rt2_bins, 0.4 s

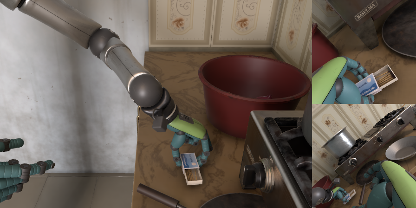R 484 -25 229, 9 96 -26, 100 -10 0, 47, tips 15 4 125, 15 89 125, 6 43 74, -10 40 66, -21 39 59. L 597 317 31, 3 -1 -100, -76 -65 -1, 35, tips 15 -19 124, 24 -69 126, 6 -70 125, -10 -43 56, -22 -42 51. Camera 865 -236 547, -48 72 -50, 83 56 0

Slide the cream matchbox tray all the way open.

0 128 128 128 128 128 128 129 128 128 128 128 128 128 128 128 128 128 128 128 128 128 128 129 129 117 128 128 130 202 128 128 128 128 128 128 128 128 128 128 128 128 128 128 128
